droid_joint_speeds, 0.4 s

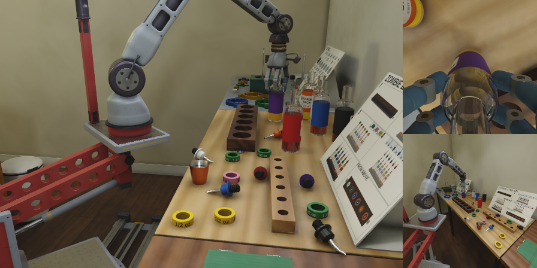R joints 21 30 93 0 56 141, 857 -208 131, 1 0 -100, -95 -31 -1, 40, tips 19 -28 145, 18 28 146, -18 26 146, -18 -26 145. Torso joints 328. Base. Camera -188 -1155 400, 55 77 -31, 81 -58 -1

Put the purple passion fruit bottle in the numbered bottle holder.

[0.13, -0.34, 0.23, 0.01, 0.11, -1.38, 0.80, 0.000, 0.000, 0.000, 0.000, 0.000, 0.000, 0.000, 0.000, 0.000, 0.000, 0.000, 0.000, 0.000, 0.001, 0.001, 0.000]
